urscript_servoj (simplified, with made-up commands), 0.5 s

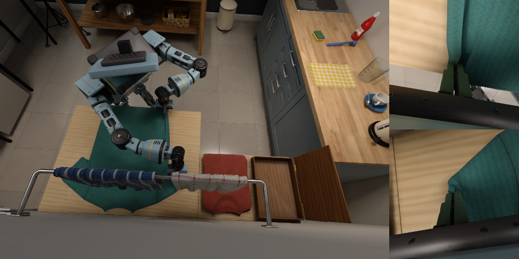R joints 121 21 -91 51 55 -84 86, 752 -306 34, 35 -45 -82, -80 -61 0, 3. L joints 123 15 -90 119 90 -89 51, 362 5 21, 0 0 -100, -80 -60 1, 4. Torso joints 318. Base. Camera 899 -389 1131, -24 34 -91, 77 63 4
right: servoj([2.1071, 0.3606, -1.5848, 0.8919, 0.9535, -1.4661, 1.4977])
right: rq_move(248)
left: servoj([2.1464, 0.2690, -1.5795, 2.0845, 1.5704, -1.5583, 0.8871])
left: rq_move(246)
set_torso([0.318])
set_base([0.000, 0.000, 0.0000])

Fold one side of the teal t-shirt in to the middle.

right: servoj([2.1759, 0.5403, -1.5504, 1.1820, 0.9712, -1.5780, 1.5390])
right: rq_move(255)
left: servoj([2.1777, 0.2363, -1.5380, 2.0910, 1.6230, -1.5862, 0.9264])
left: rq_move(255)
set_torso([0.320])
